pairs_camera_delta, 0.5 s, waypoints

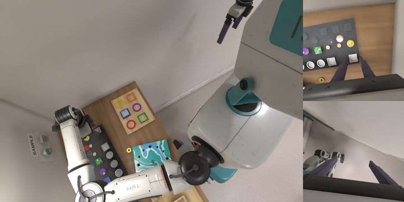R 399 -354 788, 6 39 92, 70 -68 24, 128. L -303 154 806, 7 39 92, -53 -76 36, 46. Base. Camera 835, -6 -39 -92

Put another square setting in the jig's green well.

R: position x=+0 y=+0 z=+0 | L: position x=+1 y=+12 z=+25 rotation rx=-0.2 ry=-1.2 rz=-1.2 | base forward=+0 left=+0 turn_left=+0.0
